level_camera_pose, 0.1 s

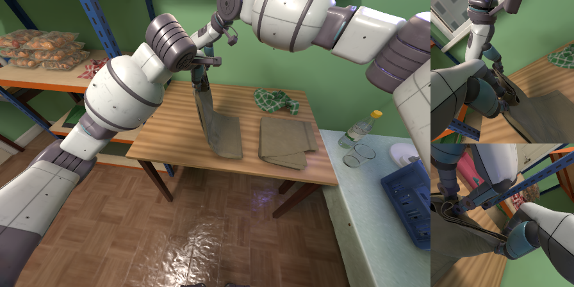R -54 311 674, 2 92 38, -100 0 5, 0, tips 25 44 155, 30 65 155, 11 61 155. L -64 320 540, 1 97 23, -5 23 -97, 0, tips 22 -44 154, 31 -64 155, 5 -59 153. Base. Head 0 52. Camera 1386, 0 78 62, 100 0 0
R486578419502592538400500505000t500500500i500500500m500500500 L484580385501597523495523403000t500500500i500500500m500500500 B500500500 E500500

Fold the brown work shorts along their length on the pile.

R488571418502592539400500505000t500541482i499474488m496487493 L485573385501597526494526404000t504462483i497527487m502510494
